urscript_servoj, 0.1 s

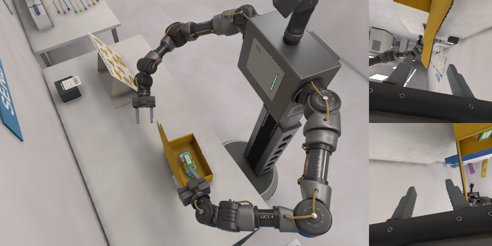R joints 53 42 -69 77 -31 25 46, 624 -162 182, 29 88 -38, -95 32 0, 56. L joints 76 55 -90 89 -28 42 56, 575 217 299, 8 -92 -37, 100 9 0, 65. Torso joints 902. Base. Camera 722 588 1289, -21 -50 -84, -92 38 0
servoj([0.9205, 0.7278, -1.1997, 1.3495, -0.5357, 0.4332, 0.8069]) # right
rq_move(126) # right
servoj([1.3198, 0.9547, -1.5628, 1.5489, -0.4851, 0.7297, 0.9731]) # left
rq_move(104) # left
set_torso([0.902])
set_base([0.000, 0.000, 0.0000])

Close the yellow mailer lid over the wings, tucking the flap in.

servoj([0.9171, 0.7267, -1.1976, 1.3512, -0.5306, 0.4275, 0.8080]) # right
servoj([1.3197, 0.9538, -1.5630, 1.5471, -0.4852, 0.7310, 0.9728]) # left
set_base([0.000, 0.000, -0.0003])
